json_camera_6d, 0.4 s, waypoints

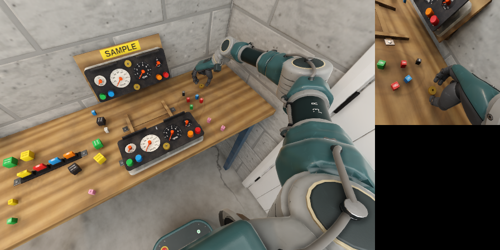R 71 -211 817, 0 56 83, -90 -36 25, 36, tips 15 21 124, 24 72 125, 6 73 125, -10 40 66, -21 39 59. Base. Camera 587, 0 -57 -82
{"arm": {"position": [0.071, -0.211, 0.817], "rotation": [-0.434, 0.744, -0.508, -0.901, -0.357, 0.247], "gripper": 0.036, "thumb": [0.015, 0.021, 0.124], "index": [0.024, 0.072, 0.125], "middle": [0.006, 0.073, 0.125], "ring": [-0.010, 0.040, 0.066], "little": [-0.021, 0.039, 0.059]}, "base": [0.000, 0.000, 0.000]}

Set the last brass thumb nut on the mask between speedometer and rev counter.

{"arm": {"position": [0.071, -0.202, 0.830], "rotation": [-0.441, 0.741, -0.507, -0.897, -0.361, 0.253], "gripper": 0.036, "thumb": [0.015, 0.021, 0.124], "index": [0.024, 0.072, 0.126], "middle": [0.006, 0.073, 0.125], "ring": [-0.010, 0.040, 0.065], "little": [-0.021, 0.039, 0.060]}, "base": [0.000, 0.000, 0.000]}
